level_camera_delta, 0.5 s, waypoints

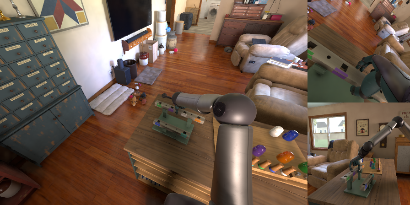R 183 654 606, 1 100 -1, 49 0 87, 49, tips 15 15 124, 24 78 125, 7 79 125, -10 40 63, -22 39 57. Base. Camera 796, 0 69 72, 100 0 0

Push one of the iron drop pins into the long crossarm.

R500477499500500500499t500500500i500500500m500500500r500500503l501500502 B500500500
